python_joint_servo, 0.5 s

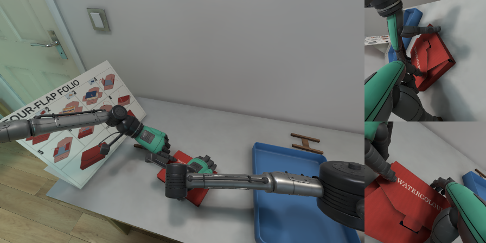R joints 62 20 -94 107 22 -104 118, 399 -9 776, 1 -1 -100, 85 -52 1, 96, tips 15 -31 112, 21 124 112, 4 124 113, -13 125 110, -29 120 89. L joints 81 48 -103 86 132 -48 -111, 482 113 798, 26 -22 -94, 46 88 -8, 68, tips 15 9 124, 13 -103 124, 6 -43 74, -10 -40 66, -19 -34 61. Torso joints 259. Base. Head 4 38. Camera 133 6 1316, 72 6 -70, 7 -100 -1
right.servo_j([1.079, 0.342, -1.645, 1.860, 0.376, -1.819, 2.068])
right.gripper.move(0.096)
right.move_thumb(0.015, -0.031, 0.112)
right.move_index(0.021, 0.124, 0.112)
right.move_middle(0.004, 0.124, 0.113)
right.move_ring(-0.013, 0.125, 0.110)
right.move_little(-0.029, 0.120, 0.089)
left.servo_j([1.417, 0.835, -1.791, 1.506, 2.300, -0.834, -1.945])
left.gripper.move(0.068)
left.move_thumb(0.015, 0.009, 0.124)
left.move_index(0.013, -0.103, 0.124)
left.move_middle(0.006, -0.043, 0.074)
left.move_ring(-0.010, -0.040, 0.066)
left.move_little(-0.019, -0.034, 0.061)
torso.move(0.259)
base.move(0.000, 0.000, 0.000)
head.move(0.070, 0.663)

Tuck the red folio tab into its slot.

right.servo_j([1.079, 0.345, -1.643, 1.858, 0.376, -1.816, 2.065])
right.move_thumb(0.014, -0.031, 0.112)
left.servo_j([1.408, 0.825, -1.789, 1.492, 2.298, -0.831, -1.951])
left.gripper.move(0.067)
left.move_index(0.013, -0.104, 0.124)
left.move_ring(-0.010, -0.040, 0.065)
